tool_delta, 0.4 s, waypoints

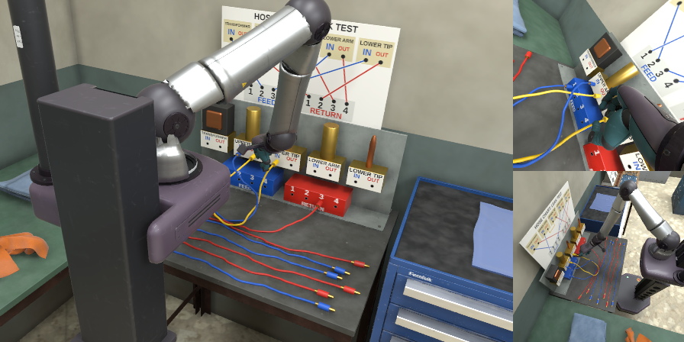R 45 634 1243, 5 94 33, -37 -29 89, 14, tips 18 27 106, 17 68 108, 6 44 74, -10 40 66, -21 39 60. Base. Camera 802, 2 47 88, 100 -5 0

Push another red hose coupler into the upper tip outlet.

R612573504507524562501t500500500i500500500m500500500r500500500l500500500 B500500500
